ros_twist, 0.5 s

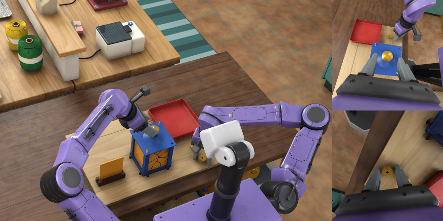R 407 -203 29, 0 0 -100, 75 66 0, 42. L 480 -6 209, -2 -64 -77, -100 4 0, 56. Camera -581 657 1566, 58 -39 -71, -47 -88 10

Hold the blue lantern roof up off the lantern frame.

right_twist: {linear: {x: 0.000, y: 0.000, z: 0.000}, angular: {x: 0.00, y: 0.00, z: 0.00}}
right_gripper: {position: 0.042}
left_twist: {linear: {x: 0.000, y: -0.039, z: -0.046}, angular: {x: 0.00, y: 0.00, z: 0.00}}
left_gripper: {position: 0.056}
